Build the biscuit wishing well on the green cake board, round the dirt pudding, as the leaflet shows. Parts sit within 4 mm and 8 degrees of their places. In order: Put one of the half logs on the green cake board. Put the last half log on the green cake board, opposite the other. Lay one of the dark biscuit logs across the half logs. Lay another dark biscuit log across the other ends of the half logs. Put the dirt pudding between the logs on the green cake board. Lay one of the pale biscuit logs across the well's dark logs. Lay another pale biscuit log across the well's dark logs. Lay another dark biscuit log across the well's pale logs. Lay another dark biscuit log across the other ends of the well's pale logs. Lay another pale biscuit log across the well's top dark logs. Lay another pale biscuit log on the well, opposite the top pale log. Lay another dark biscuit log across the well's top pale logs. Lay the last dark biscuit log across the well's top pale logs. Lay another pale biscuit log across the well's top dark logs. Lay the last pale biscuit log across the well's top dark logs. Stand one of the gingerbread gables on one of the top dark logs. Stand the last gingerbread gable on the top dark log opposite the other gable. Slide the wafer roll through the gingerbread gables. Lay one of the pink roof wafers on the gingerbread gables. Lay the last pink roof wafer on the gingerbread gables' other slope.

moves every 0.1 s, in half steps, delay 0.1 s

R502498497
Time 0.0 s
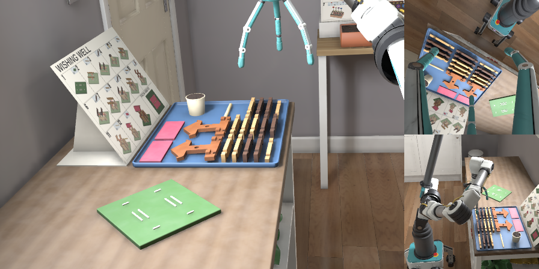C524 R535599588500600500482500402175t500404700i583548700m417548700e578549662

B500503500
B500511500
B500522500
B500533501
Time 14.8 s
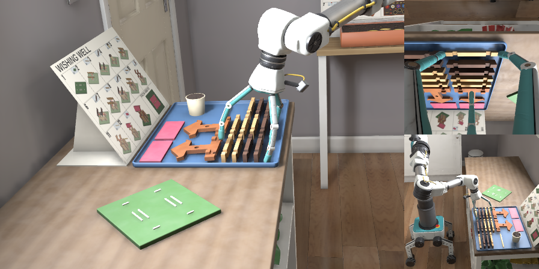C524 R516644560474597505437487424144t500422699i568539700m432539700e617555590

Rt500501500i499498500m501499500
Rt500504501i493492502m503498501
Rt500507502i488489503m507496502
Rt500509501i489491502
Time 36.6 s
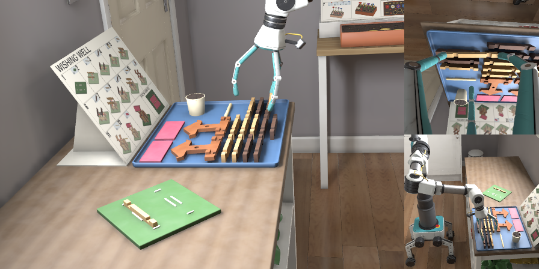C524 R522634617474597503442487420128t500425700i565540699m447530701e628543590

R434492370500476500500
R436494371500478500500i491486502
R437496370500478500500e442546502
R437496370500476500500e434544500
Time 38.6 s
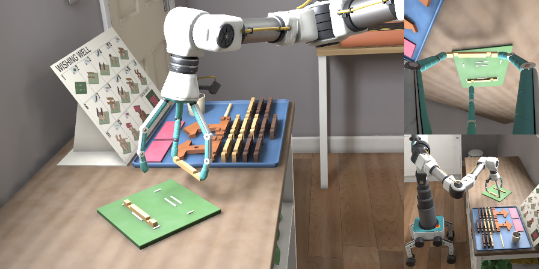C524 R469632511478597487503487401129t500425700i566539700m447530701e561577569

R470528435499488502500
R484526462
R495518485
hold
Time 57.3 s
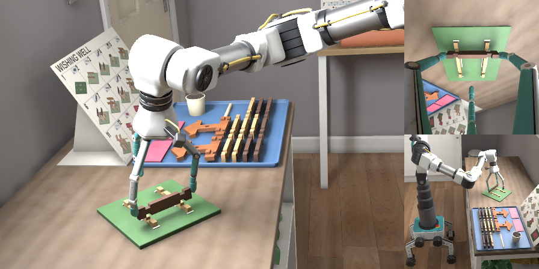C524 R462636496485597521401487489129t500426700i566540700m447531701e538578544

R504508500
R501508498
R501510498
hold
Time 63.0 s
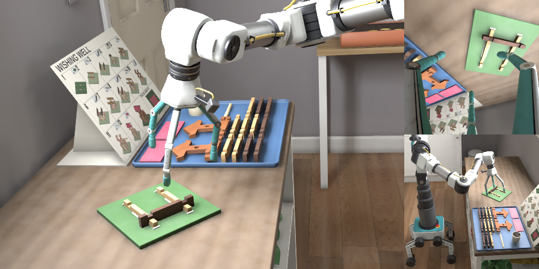C524 R474630517481597516406487467146t500420700i568539700m431540700e553574564

R571496614500460500500
R572496612502462501500
R573496615502462501500
R574496613503462499500
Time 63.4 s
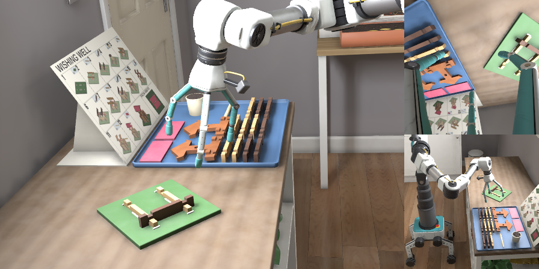C524 R486630536477597512416487447148t500420699i569540700m430540700e573570579

R574500613501462498500
R572504608500464500500
R565516594500468500500
R551524574502474501500
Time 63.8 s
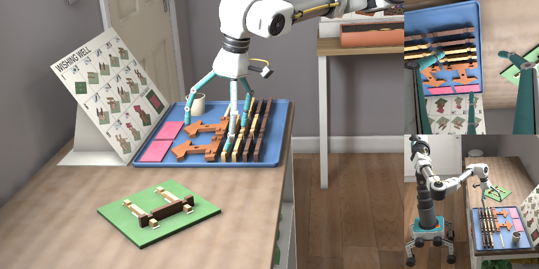C524 R497630554475597507429487430148t500420699i569540700m430540700e595562588

R533528546
R516526524500492500500
R506516509500496500500
hold
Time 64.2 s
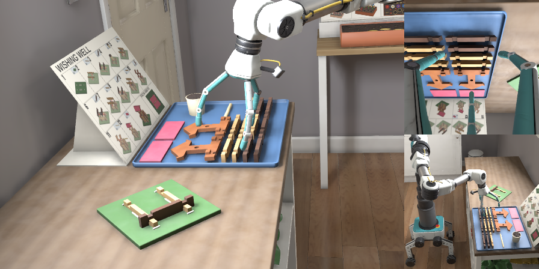C524 R503635562474597505436487424148t500420699i569540700m430540700e607558590

hold
hold
R502498497
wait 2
R502504497
R503514495500502500500
R503526495
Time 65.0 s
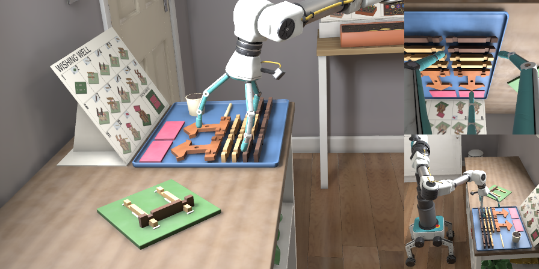C524 R503636562474597505437487424148t500420699i569540700m430540700e607558590

R503532495
R502528497
R503518499
R503508499
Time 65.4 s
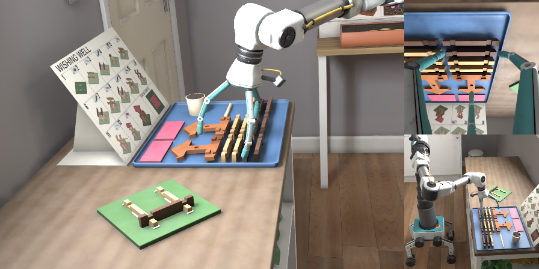C524 R503641562475597505436487424148t500420699i569540700m430540700e607560590

R501502498
hold
Rt500503500i498499500m501499500
Rt500509500i493496500m506496500
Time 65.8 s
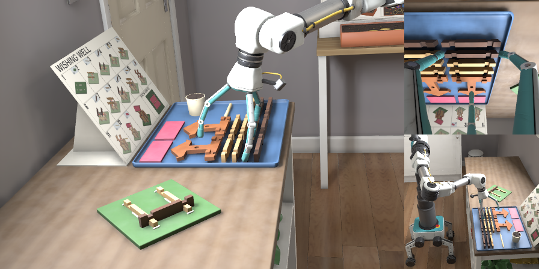C524 R503642562475597505436487424148t500420699i569540700m430540700e607560590

Rt500513500i490494500m509495500
Rt500500501i501500500m509495499
Rt500503501i495494501m501499500
Rt500508501i489490502m504498501
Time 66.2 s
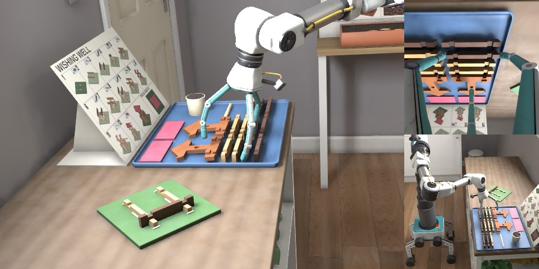C524 R503642562474597505436487424136t500424700i567541699m440534699e607560590

Rt500511501i487491502m505497502
Rt500511501i486489502m507496501
Ri488487502
Ri490486502
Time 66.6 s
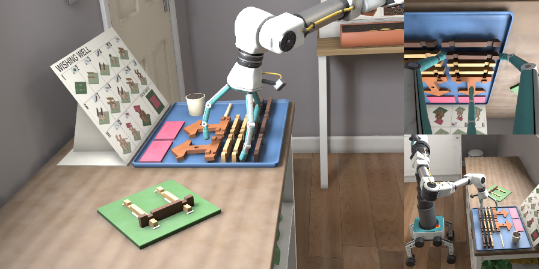C524 R503642562474597505436487424129t500426700i564542699m445531701e607560590

hold
hold
R501486498
R499474494500502500500
R486454484500506500500
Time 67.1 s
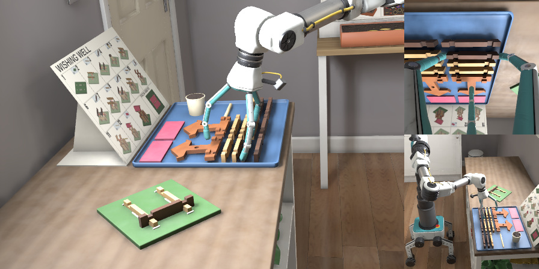C524 R503642562474597505436487424129t500426699i565541699m446531701e607560590

R470444468500512500500e456502494
R446444446501522498500e423516488
R426452429501530498500
R411466415501536498500
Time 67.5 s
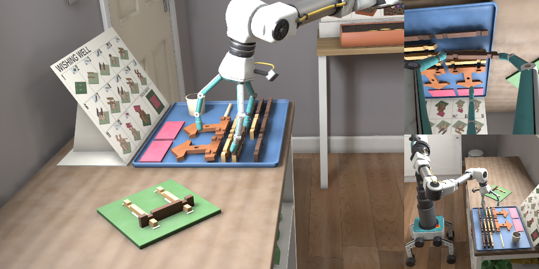C524 R499635558475597506432487428129t500426699i565541699m446531701e601560589

R405476409502538501500i490485501
R405482407502538501500
R407486408502540501500
R407486408502540501500
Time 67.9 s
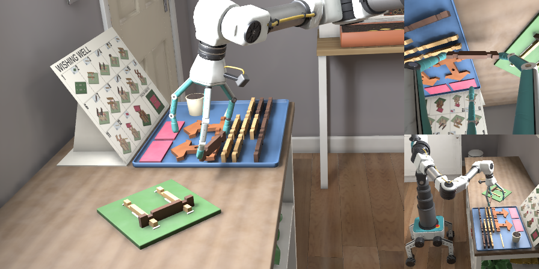C524 R482630543478597512417488446129t500426699i565540699m446531701e579567582

R408486406500540500500
R409486404502538501500e381510411
R409488404501538503500
R410496405501538503500
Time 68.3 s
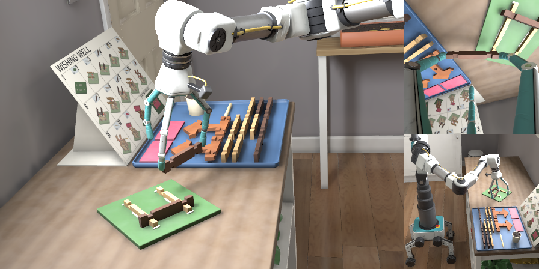C524 R467628528482597517407488466129t500426699i565540699m446531701e557571568

R414508410501538503500
R432528428502530501500
R452542447502522501500
R474542470
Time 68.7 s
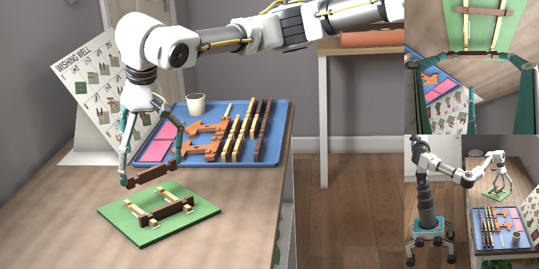C524 R453631515485597521402488485129t500426699i565540699m446531701e541573551

R489532487
R499516494
R502506497
R501500498499500502500
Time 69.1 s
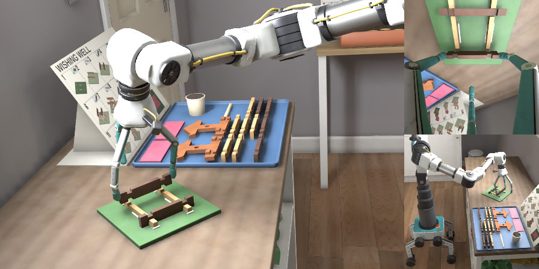C524 R451636513486597522401488489129t500426699i565540699m446531701e538575546

R501498498
hold
hold
hold
hold
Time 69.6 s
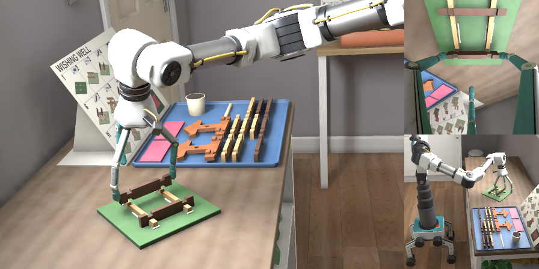C524 R451636513485597521401487489129t500426699i565540699m446531701e538576547

hold
R504500498
R505504496498502499500
R505506496
R502506497
R502508497
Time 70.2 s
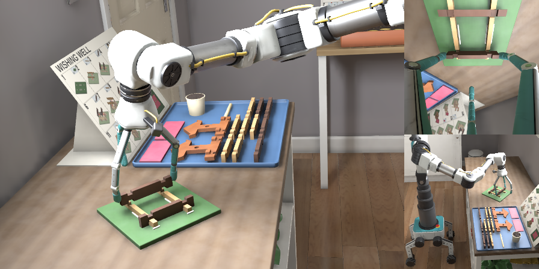C524 R451637512486597520401488490129t500426699i565540699m446531701e538576546

R502510497
hold
hold
R501498498
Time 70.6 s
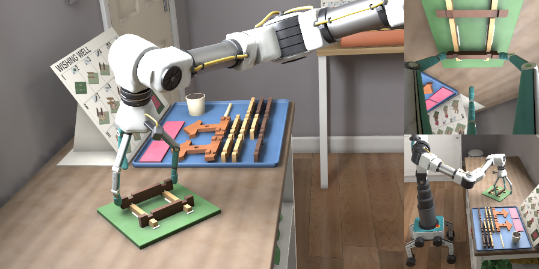C524 R451639512486597520401488490129t500426699i565540699m446531701e539577546

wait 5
R503498499
hold
R503500499502500501500
R501502498
R501504498
hold
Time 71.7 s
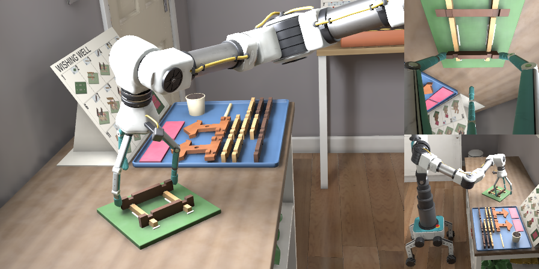C524 R451640512486597521401488490129t500426699i565540699m446531701e539577546

hold
hold
hold
hold
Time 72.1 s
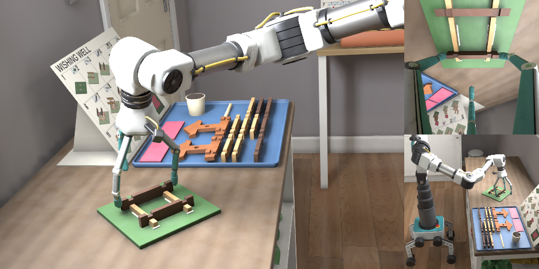C524 R451640512486597521401488490129t500426699i565540699m446531701e539578546

hold
R501500498
R501504498
hold
R502504497t500508501i491489502
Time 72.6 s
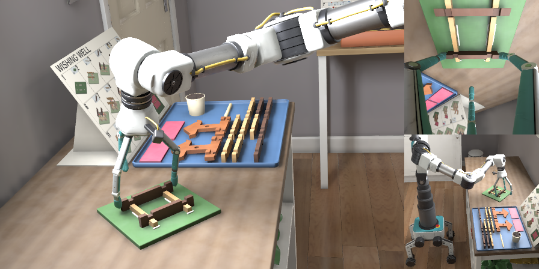C524 R451641512486597521401488490129t500426699i565540699m446531701e539578546

Rt500503500i497496501
Rt500499500i501500500m499500500
Rt500499500i501500500m499501500
Rt500498500i502500500m498501500
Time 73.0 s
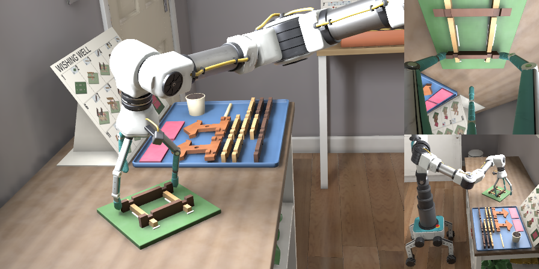C524 R451641512486597521401488490131t500425699i567542699m446531701e539578546

Rt500498500i502501500m497502500
Rt500495500i505502500m493504500
Rt500493500i507502500m485509499
R501496498t500495500i504500500m487508499
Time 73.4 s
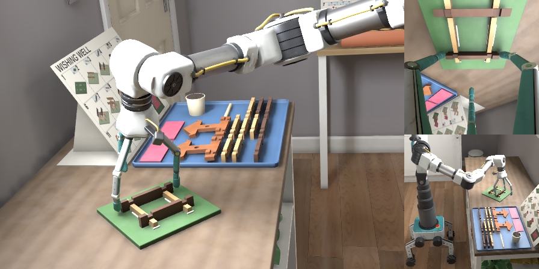C524 R451641512486597521401488490142t500420699i571543699m440535701e539578546

Ri500498500m492505499
hold
Rm499501499
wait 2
R501486498m499500500
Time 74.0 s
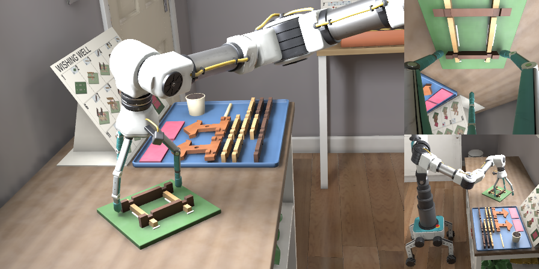C524 R451641512486597521401488490154t500416699i572542699m429542699e539578546

R503472502500498500500e499484509
R505450515500494500500e504472521
R511434532500488500500
R516426562500478500500
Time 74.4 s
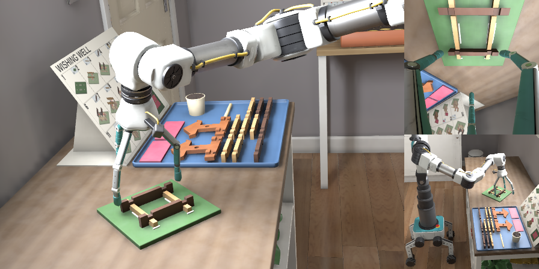C524 R451637514485597521402487488154t500416699i572542699m428542699e539576547

R524428587500470500500
R529438609500462500500
R532450620500458500500
R531456625500456500500
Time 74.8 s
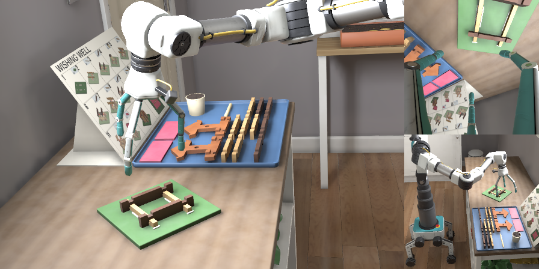C524 R454626528482597518405487471154t500416699i572542699m428542699e545570558

R531458625500456500500
R530458624500456500500e576464568
R531460625501458498500
R530460624500458500500
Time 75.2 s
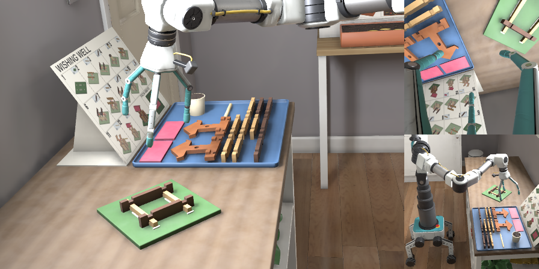C524 R459619548478597512415487448154t500416699i572542699m428542699e558566571

R529462621500458500500
R526466610502462501500
R522470591502468501500
R517478564502476501500
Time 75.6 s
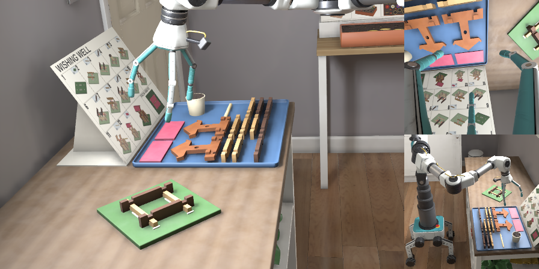C524 R463614568475597507430487430154t500416699i572542699m428542699e569561579

R511486540500484500500
R506492520
hold
hold
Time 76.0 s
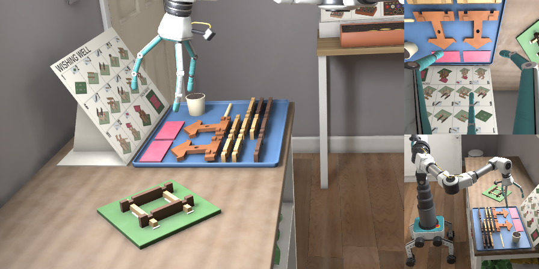C524 R465612575475597505436487424154t500416699i572542699m428542699e573559581

hold
B500498500
B500491500
B500477501
B499463501
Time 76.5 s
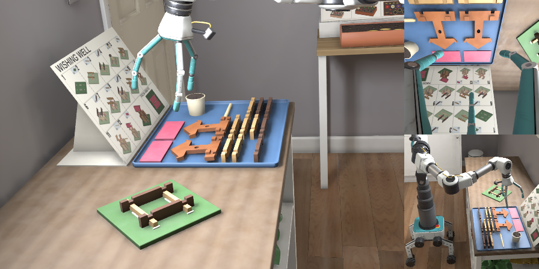C524 R465612576475597505436487424154t500416699i572542699m428542699e574559582

B499454501
B499453500
R503500507500500500500 B499460500
R500496496 B499475501
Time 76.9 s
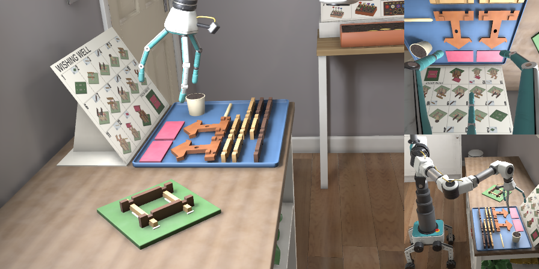C524 R468612593475597505436487424154t500416699i572542699m428542699e577559599

hold
hold
hold
hold
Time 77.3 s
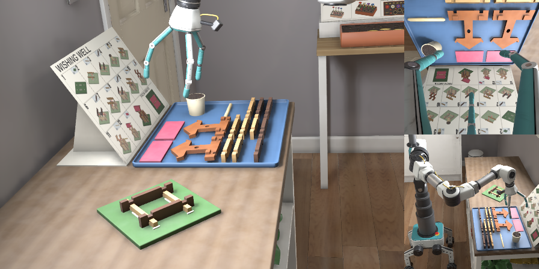C524 R469612600475597505436487424154t500416699i572542699m428542699e577559605

hold
hold
hold
hold
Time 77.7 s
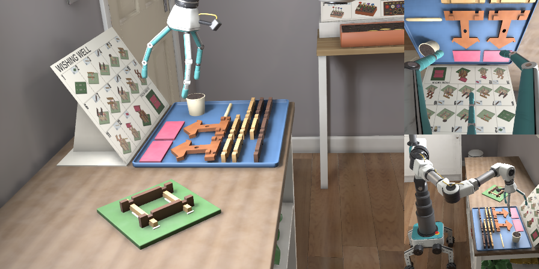C524 R469612598475597506436488424154t500416699i572542699m428542699e577559605

hold
hold
R505498508499500497500
R508502526499500494500
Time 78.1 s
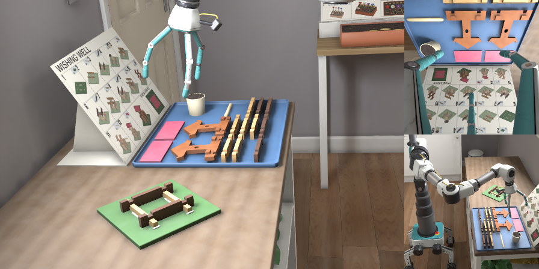C524 R469612599475597505436487424154t500416699i572542699m428542699e577559605

R513512552499500490500
R517520579497500486500t500504500i497498500m503498500
R522530602497500482500t500509500i492495500m508496500
R526534619495500478500t500513500i489494500m511494500
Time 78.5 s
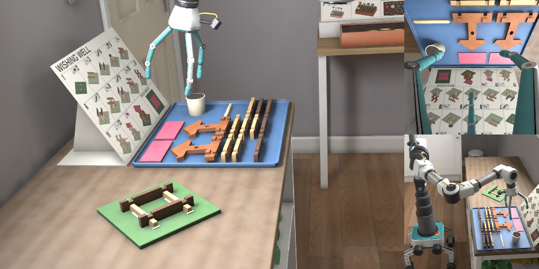C524 R471614606479598504436490424152t500418699i572541699m428541699e577559605

R526542626496500476500t500513500i488494500m511494500
R527546624497502475500t500513500i488494500m511493500
R524552606498502480500t500513500i489493500m511493500
R521554581500500484500t500513500i489493500m511494500
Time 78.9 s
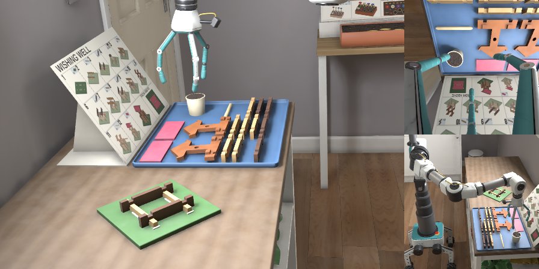C524 R475621626492600500435495424118t500435699i556533699m443533699e570558601

R516546550502500489500t500513500i489493500m511494500
R510530525t500512500i489494500m511494500
R505516508t500501500i498499500m501499500
Rt500505500i493496500m507496500
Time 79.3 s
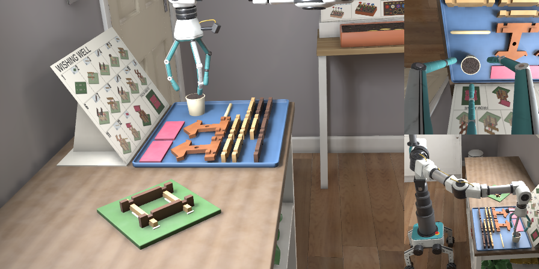C524 R478629637500600499435499424088t500451699i544525699m455526699e561559595

R504500498t500503500i498499500m502499500
Rt500505500i496498500m504498500
Rt500503500i496498500m504498500
R505496496t500507499i490494499m510494499
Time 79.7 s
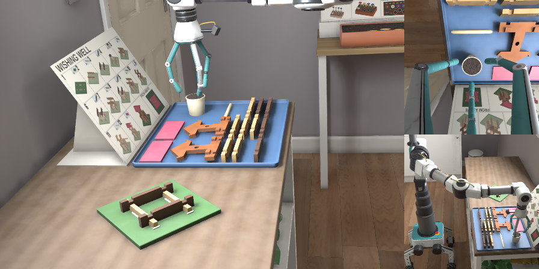C524 R478631638500600500434500424075t500457699i538522699m461522699e561559595

Rt500499500i500500501m501499500
Rt500497501i504502501
Rt500497501
hold
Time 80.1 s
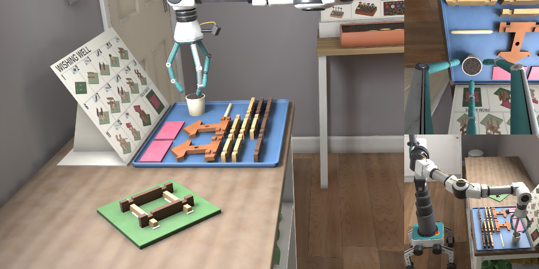C524 R478631638500600500434500424066t500459699i534519700m466519699e561560595

hold
hold
hold
R506494494
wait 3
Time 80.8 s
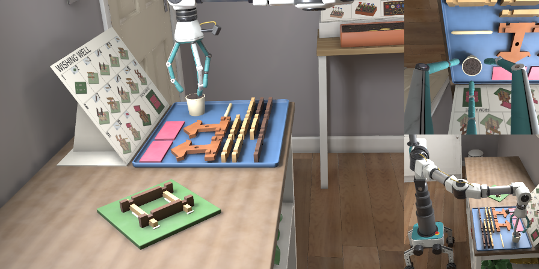C524 R478630638500600500434500425071t500458700i537521700m464521699e562560595

hold
R501508494
R500518493
R499532494
R500538496
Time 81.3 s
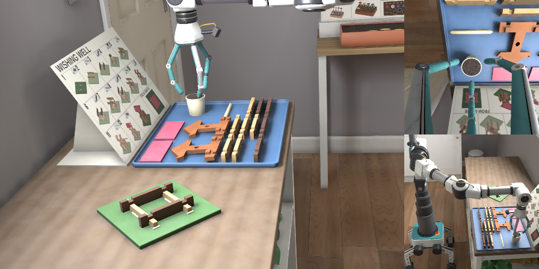C524 R478632638500600500434500424071t500458700i537521700m464521699e561560595

R504534498
R505524496
R505512496
hold
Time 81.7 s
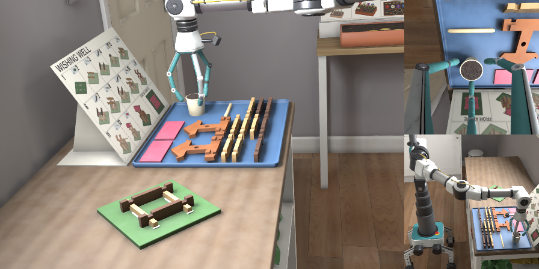C524 R478638638500600500434500425071t500458700i537521700m464521699e561563594

hold
Rt500503500i497499500m502499501
Rt500509500i492496500m507496501
Rt500502499i497498499m502499499
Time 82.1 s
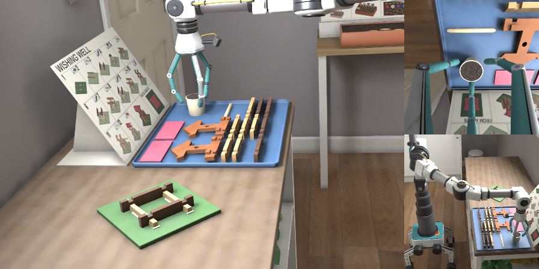C524 R478639638500600500434500425068t500460700i535521700m465520700e561563594

Rt500507498i492495498m509495498
Rt500505500i497498500m504498500
Rt500504501i497498501
Rt500500501i499499500m502499500
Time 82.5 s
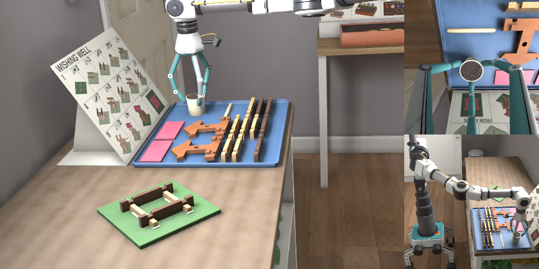C524 R478639638500600500434500425054t500467700i529517699m471517700e561563594

R503496495t500504499i493496498m508495498
Rt500509497i488493496m513492496
Rt500510497i487493496m513492496
Ri487493497
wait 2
R504482493m513493497e492488498
